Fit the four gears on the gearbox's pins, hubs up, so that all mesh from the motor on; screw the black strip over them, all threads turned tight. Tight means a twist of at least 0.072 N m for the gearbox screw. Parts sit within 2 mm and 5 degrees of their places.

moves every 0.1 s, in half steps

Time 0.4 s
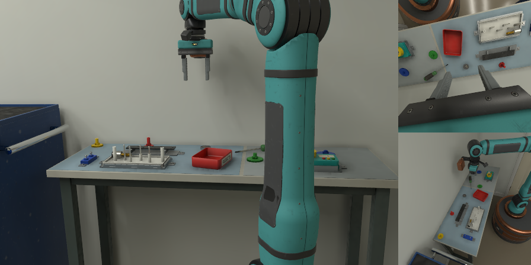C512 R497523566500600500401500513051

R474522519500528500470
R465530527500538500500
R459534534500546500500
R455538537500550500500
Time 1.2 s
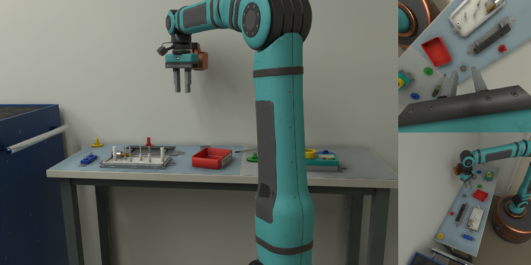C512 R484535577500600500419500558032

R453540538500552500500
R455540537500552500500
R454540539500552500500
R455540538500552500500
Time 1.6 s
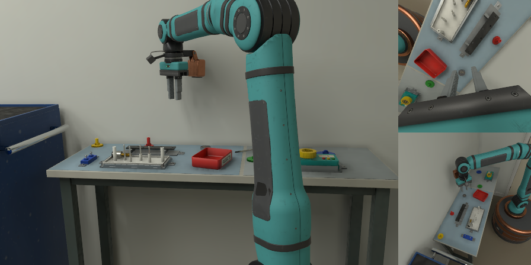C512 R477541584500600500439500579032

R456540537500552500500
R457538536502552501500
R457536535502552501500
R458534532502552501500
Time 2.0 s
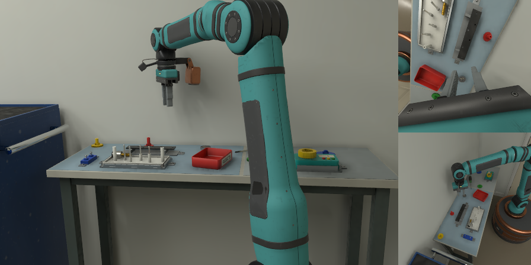C512 R470548590500600500464500593032

R461534531500552500500
R464532530500552500500
R465530530500552500500
R468528528500552500500
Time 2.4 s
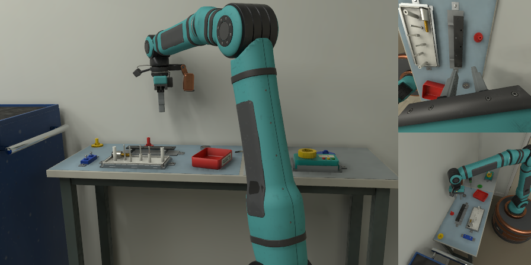C512 R463553595501600500492500600032

R469526526500552500500
R458536534500544502500
R443550547
R433570554500514502500
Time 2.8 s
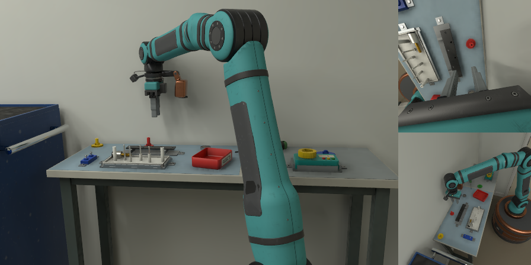C512 R456560601500600500514500599032

R436582553
R453586539
R471580523
R487566510502500500500
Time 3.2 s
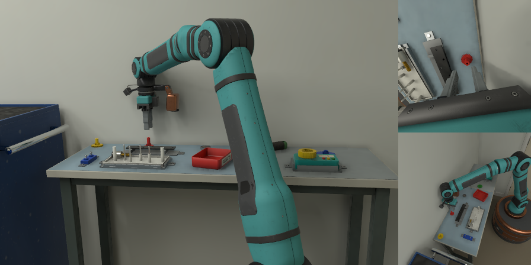C512 R449573607500600500515500599032

R494548503
R500528500
hold
R502504498
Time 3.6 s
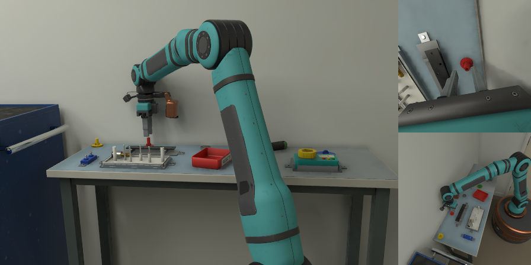C512 R448579608500600500515500599032

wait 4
R502496498
R504494497
hold
hold
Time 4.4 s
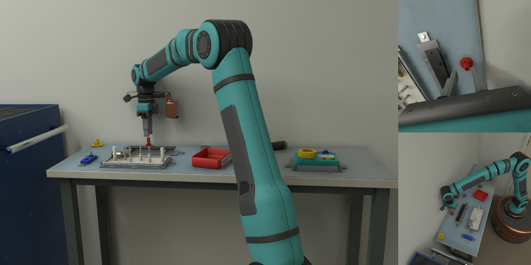C512 R448579608500600500515500599032

hold
R502496498
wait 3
R500506498
R500514498
R500524498
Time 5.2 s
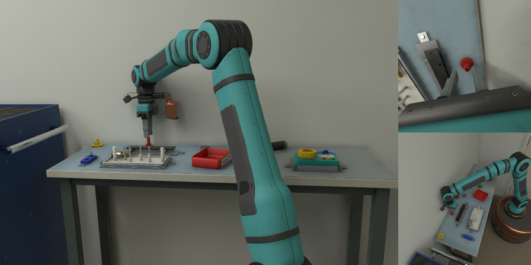C512 R448580608500600500515500599032

R500526498
R500524498
R500518498
hold
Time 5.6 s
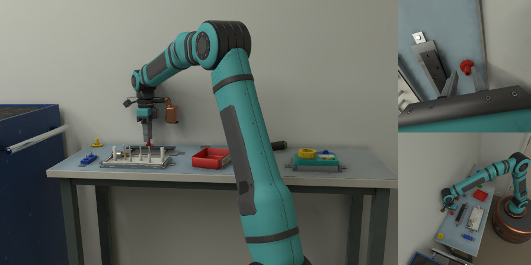C512 R448584608500600500515500599032

hold
hold
R502498500500500500468
hold
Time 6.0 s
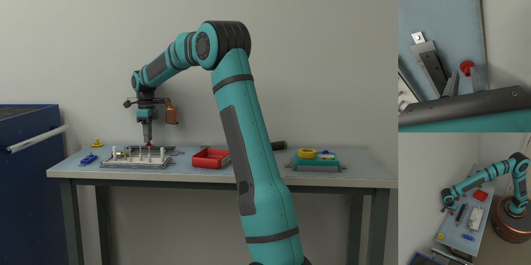C512 R448585608500600500515500599015

hold
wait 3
R502482498
R502464498
R502436498
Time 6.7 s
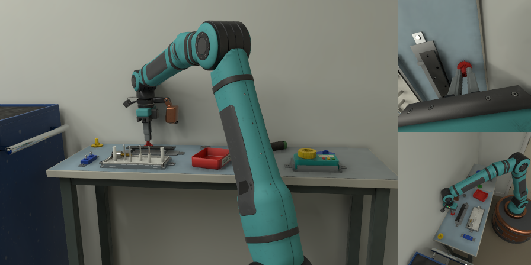C512 R448583608500600500515500599012

R501412494
R496398476
R488396451
R480412420
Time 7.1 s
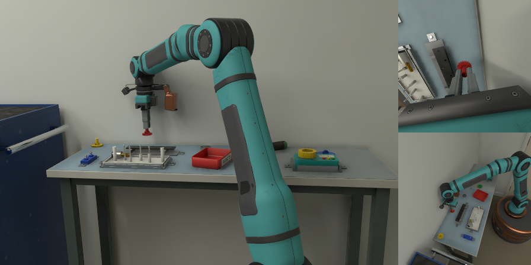C512 R447569605500600500515500599012

R473434393
R468460375
R465476366498502500500
R465490364
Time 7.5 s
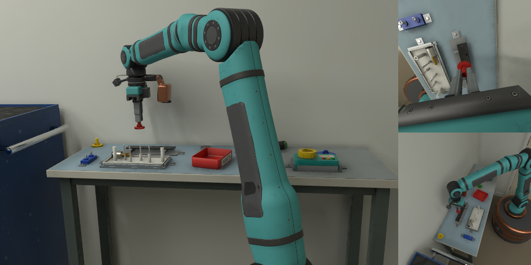C512 R442561587501600501516499599012

R467496366
R467504376
R471508387
R476514407
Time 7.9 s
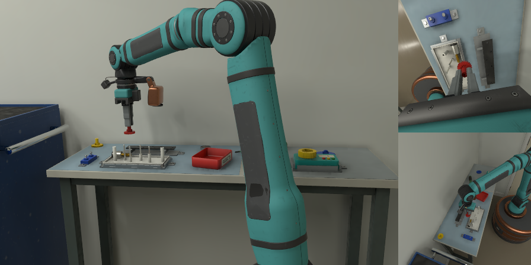C512 R437561568501600500516500599012

R484520426
R490520451
R496520474
R498512488
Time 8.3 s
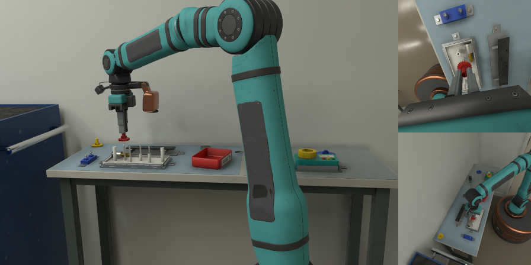C512 R434565558500600500516500599012

R499506496500500502500
hold
R502498498
hold
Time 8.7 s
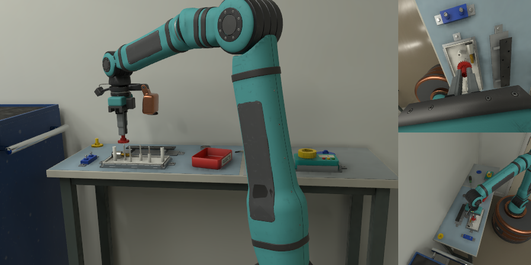C512 R434566558500600500516500599012

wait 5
R502498500
R502502502
R502506502
R502510500
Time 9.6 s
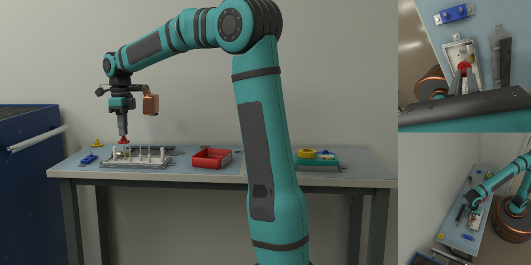C512 R434567558500600500516500599012

R502512498
R502512498
R502512498
R502512498
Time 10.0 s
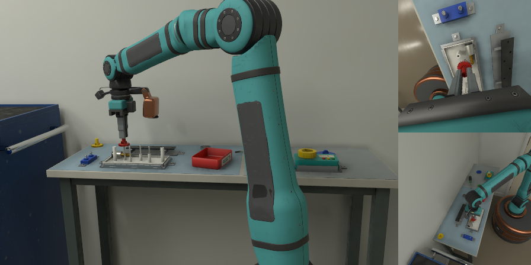C512 R434569558500600500516500599012

R502514498
R502514498
R502512498
R502512498
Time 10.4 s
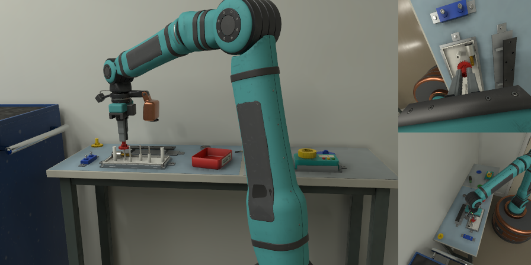C512 R434572558500600500516500599012

R502512498
R502512498
R502514498
R502514498
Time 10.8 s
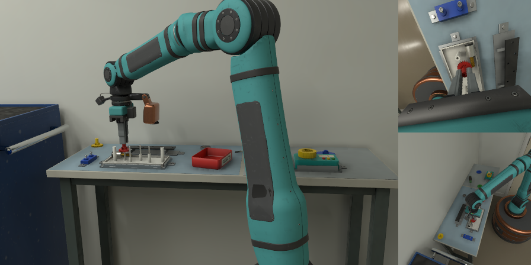C512 R434574558500600500516500599012

R502514498
R502512498
R502512498
R502512498
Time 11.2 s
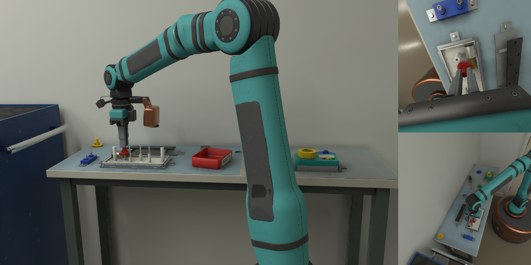C512 R434577558500600500516500599012

R500512498
R500512500
R502512500
R502510498
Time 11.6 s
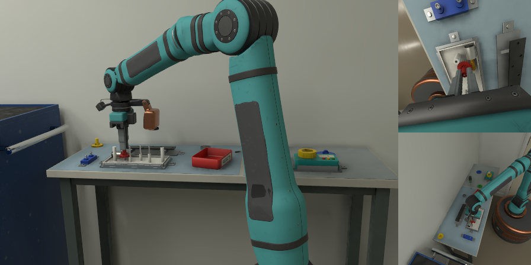C512 R434579558500600500516500599012

R502506498
hold
hold
R502498498500500500520
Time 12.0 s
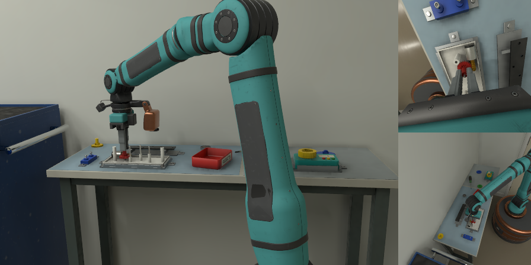C512 R434580558500600500516500599013

hold
hold
hold
R502494498
R502482500
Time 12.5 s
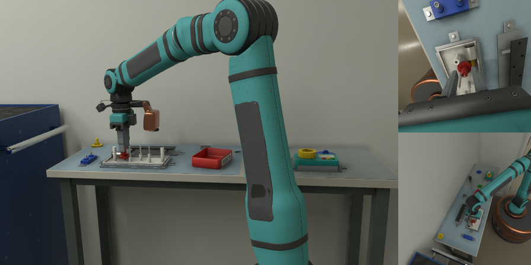C512 R434580558500600500516500599032

R499466504
R487448520
R470438541
R451442569
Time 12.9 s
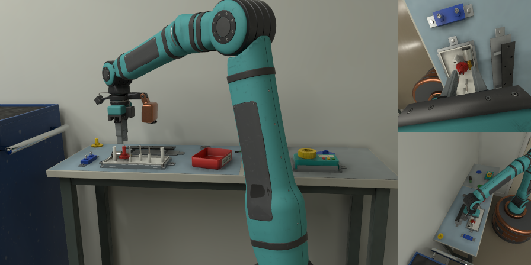C512 R432572562500600500516500599032

R436452592
R427468607
R424480614
R422488616
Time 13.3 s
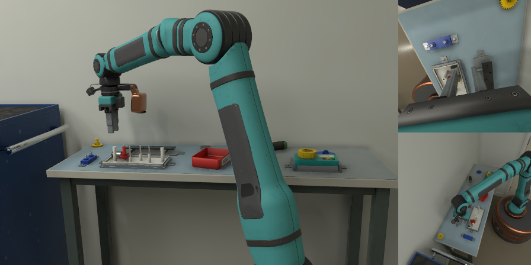C512 R420567579500600499516501599032

R422494616
R420498617502498500500
R420504617
R421512614
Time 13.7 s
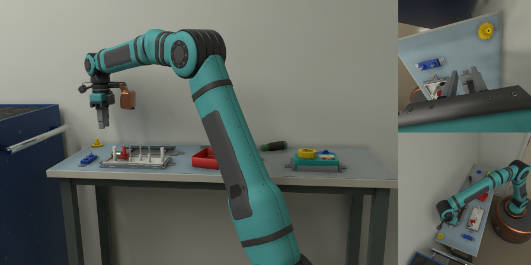C512 R407567597501600500516500599032

R424520611
R433534600
R444544584
R460554557
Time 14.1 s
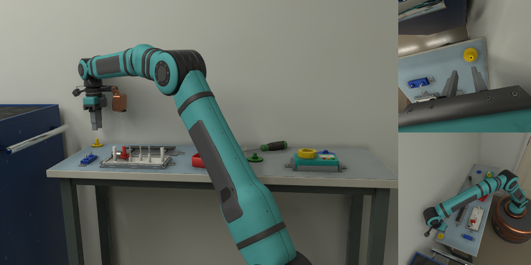C512 R397573613501600500515500599032

R477554534
R488544516
R497534505
hold
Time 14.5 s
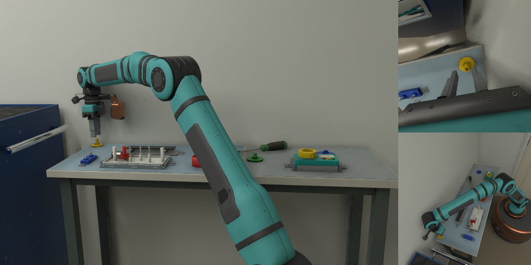C512 R394581616500600500515500599032

hold
hold
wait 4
R502508500
R502518500
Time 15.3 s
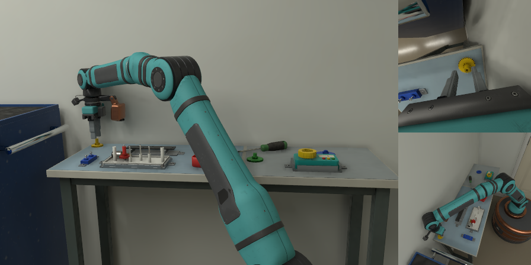C512 R394582616500600500515500599032

R502524500
R502522498
hold
R502504498
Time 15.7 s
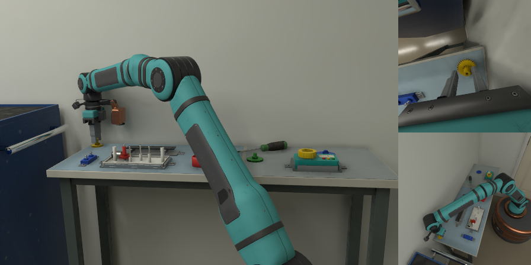C512 R394586617500600500515500599032

hold
R502498498500500500468
hold
hold
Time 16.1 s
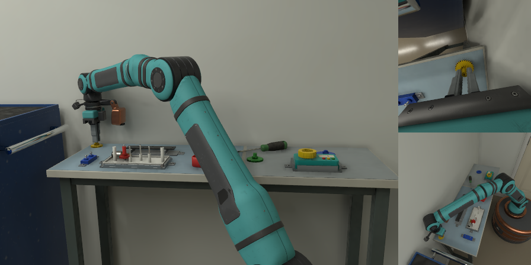C512 R394586617500600500515500599012

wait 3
R502480498
R502462498
R502430498
R505406495
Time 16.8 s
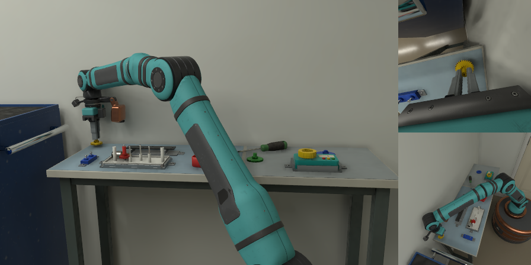C512 R394582616500600500515500599012

R517394477
R532394457
R553412427
R570434404
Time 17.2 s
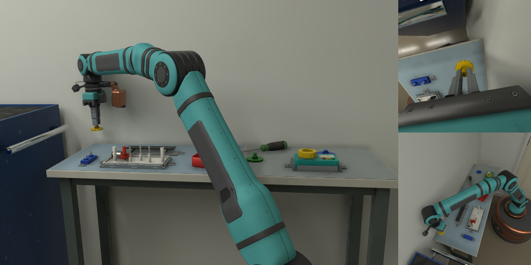C512 R398566611500600500516500599012

R580458388
R584474380
R586486377
R588492377
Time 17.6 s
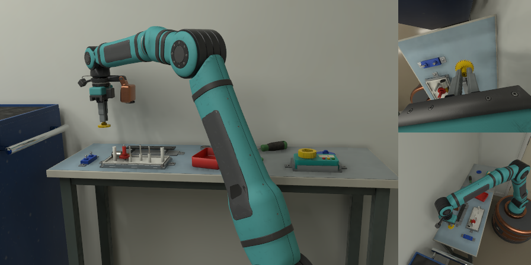C512 R411561594500600500516500599012

R588496377
R590498377498500500500
R588500377
R588502379
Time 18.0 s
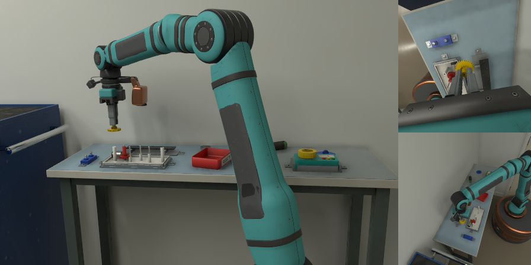C512 R424561575500600500516500599012

R582506388
R575512397500502500500
R560520418
R546526434
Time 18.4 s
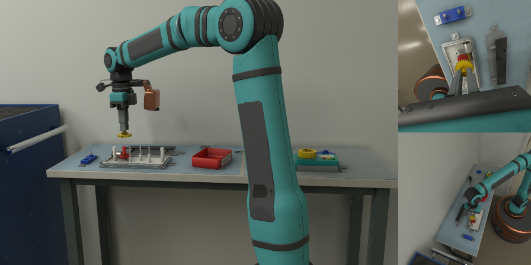C512 R436563558499600500516500599012

R530528459
R516526477
hold
hold
